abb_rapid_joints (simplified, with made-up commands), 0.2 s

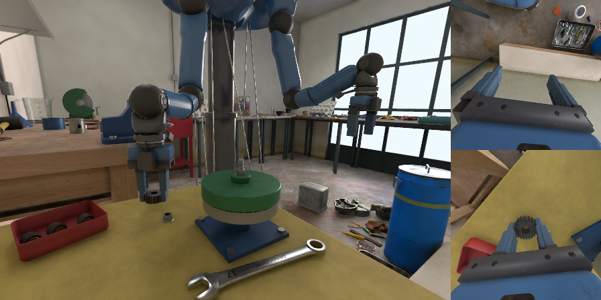R joints 36 8 86 0 -93 -8, 408 -456 36, 0 -1 -100, 47 88 0, 39. L joints 3 12 104 0 -115 -3, 493 237 163, 0 0 -100, 0 100 0, 94. Torso joints 834. Base. Camera 906 -532 248, -86 47 -20, 48 88 1
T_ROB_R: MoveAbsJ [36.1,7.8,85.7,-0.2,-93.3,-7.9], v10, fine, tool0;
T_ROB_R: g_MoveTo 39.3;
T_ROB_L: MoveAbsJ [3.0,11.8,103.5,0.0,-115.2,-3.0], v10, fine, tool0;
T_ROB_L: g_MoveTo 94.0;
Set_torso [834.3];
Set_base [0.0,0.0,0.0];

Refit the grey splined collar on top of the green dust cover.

T_ROB_R: MoveAbsJ [32.2,9.3,89.3,-0.2,-98.5,-4.1], v300, fine, tool0;
T_ROB_R: g_MoveTo 29.3;
T_ROB_L: MoveAbsJ [3.0,11.8,103.5,0.0,-115.1,-3.0], v10, fine, tool0;
